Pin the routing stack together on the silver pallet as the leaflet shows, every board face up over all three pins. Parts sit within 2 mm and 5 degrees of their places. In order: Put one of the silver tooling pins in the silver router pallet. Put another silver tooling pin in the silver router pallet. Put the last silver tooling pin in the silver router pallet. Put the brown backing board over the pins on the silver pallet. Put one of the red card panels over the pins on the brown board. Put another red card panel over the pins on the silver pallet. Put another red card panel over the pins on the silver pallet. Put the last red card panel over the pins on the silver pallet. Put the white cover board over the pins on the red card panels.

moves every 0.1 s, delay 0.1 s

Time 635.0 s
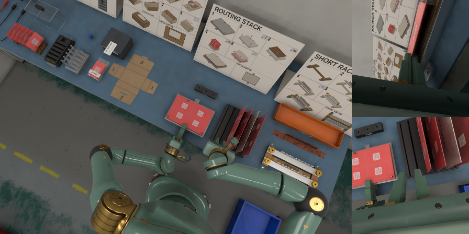C579 R545736271524584548589500455017e599676220 L510768296543505590498600495001e421736255

hold
hold
hold
L500498499
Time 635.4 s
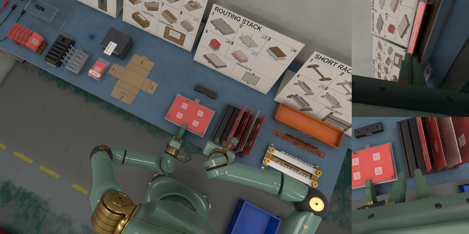C579 R545736271524584548589500455017e599676220 L510768296543505590498600495001e421736255

L500497499500500500515
L500498500500500500507
hold
L500500500
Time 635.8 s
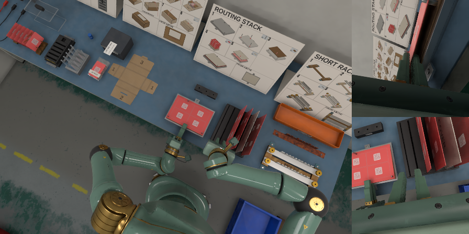C579 R545736271524584548589500455017e599676220 L510768296543505590498600495006e421736256

L500499499
L499499497
L497499494
L495498490
L494498487
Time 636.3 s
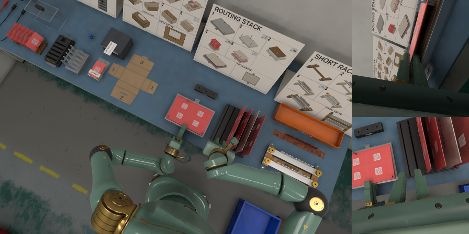C579 R545736271524584548589500455017e599676220 L509768295543505590498600495006e419736255

L494497487
L495498490
L497498494
L499500498
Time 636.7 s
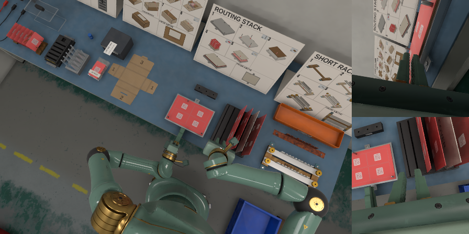C579 R545736271524584548589500455017e599676220 L507767290543505590498600495006e417736253

hold
hold
R505499497
R511499494
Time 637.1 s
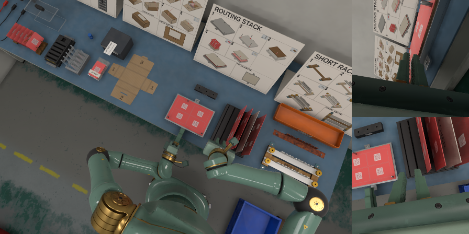C579 R545736271524584548589500455017e600676219 L507767290543505590498600495006e418736253

R518500492
R521501491e518505487
R518501492499500500500
R513501495
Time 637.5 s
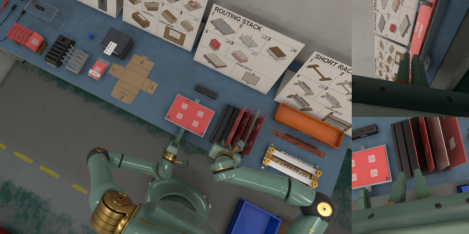C579 R553737268524584548589500455017e607677214 L507767290543505590498600495006e418736253

R506500497
R502500499
hold
R500500500
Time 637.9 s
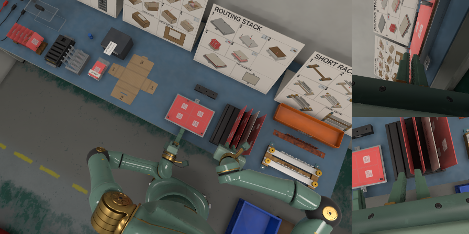C579 R555737267524585547590500455017e608678213 L507767290543505590498600495006e418736253

hold
R501503501
R502507504
R504513507
R505517509
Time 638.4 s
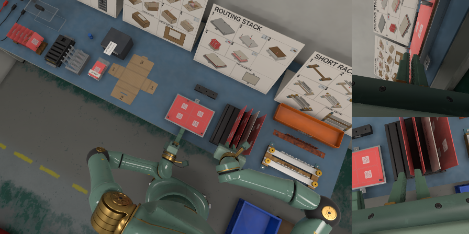C579 R556739268524585547589500455017e608680213 L507767290543505590498600495006e418736253

R505518510
R504516509
R503511506
R502506503
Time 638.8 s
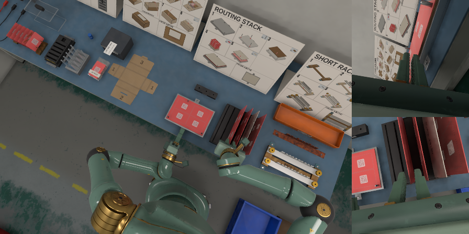C579 R558746272524585547589500455017e608685213 L507767290543505590498600495006e418736253

R501502501
hold
hold
R500500500500500500483
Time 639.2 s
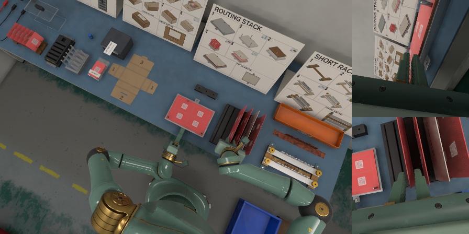C579 R558747273524585547589500455017e608686213 L507767290543505590498600495006e418736253

hold
hold
hold
R499499499
R499496499
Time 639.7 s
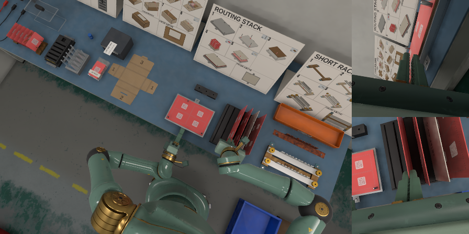C579 R558747273524585547589500455001e608686213 L507767290543505590498600495006e418736253

R500491500
R500481500
R500470500 L500499499
R500460500 L500497499501502498500
